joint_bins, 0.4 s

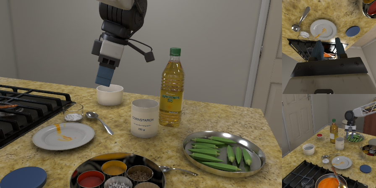R joints -2 8 15 95 17 67 64, 805 83 212, -8 26 -96, -93 -36 -2, 36. Camera 215 -189 376, 92 26 -30, 28 -96 4

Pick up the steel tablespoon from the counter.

142 143 132 119 155 103 182 98
